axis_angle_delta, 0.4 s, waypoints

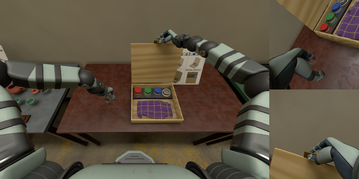R 721 -143 1193, 28 77 -57, 91 -4 40, 0, tips 14 31 104, 13 48 105, 5 37 60, -8 34 54. L 463 154 950, -22 4 -98, -95 20 22, 30, tips 13 -10 104, 13 -69 105, 5 -36 62, -8 -34 55. Base. Head 0 53. Camera 132 0 1492, 60 0 -80, 0 -100 0

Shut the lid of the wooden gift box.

right position: -9.2 -0.1 0.4; rotation: 0.21 -0.90 0.39 11.3; gripper: 0.0; thumb: -0.1 0.9 -0.3; index: 0.2 -1.1 -0.4; middle: 0.0 0.0 -0.4; ring: 0.0 0.0 -0.3
left position: -0.1 -0.1 0.1; rotation: 0.59 -0.81 -0.01 0.1; gripper: 3.0; thumb: 0.0 0.0 0.0; index: 0.0 0.0 0.0; middle: 0.0 0.0 0.0; ring: 0.0 0.0 0.0
base: 0.0 0.0 0.0
head: 0.1 -0.1
